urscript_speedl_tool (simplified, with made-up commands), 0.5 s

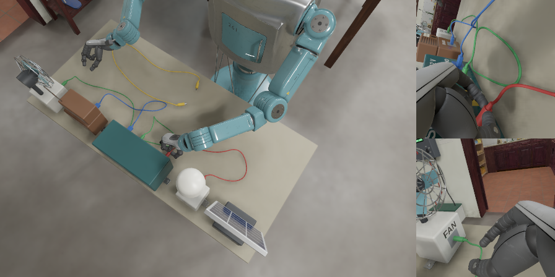R -470 974 665, -45 62 -65, -82 0 57, 12, tips 15 28 124, 15 67 126, 7 44 74. L -138 1049 316, -26 90 -36, 80 0 -59, 2, tips 18 -35 106, 18 -57 108, 7 -45 62. Base. Camera 1841, 1 94 34, 100 -1 0

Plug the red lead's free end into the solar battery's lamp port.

right: speedl(in_tool([0.000, 0.000, 0.000, 0.00, 0.00, 0.00]), a=5)
right: rq_move(222)
right: set_thumb([0.000, 0.000, 0.000])
right: set_index([0.000, 0.000, 0.000])
right: set_middle([0.000, 0.000, 0.000])
left: speedl(in_tool([0.003, 0.002, 0.009, -0.01, 0.00, -0.03]), a=5)
left: rq_move(255)
left: set_thumb([0.001, -0.003, 0.000])
left: set_index([0.000, 0.002, 0.000])
left: set_middle([0.000, 0.000, 0.002])
set_base([0.000, 0.000, 0.000])
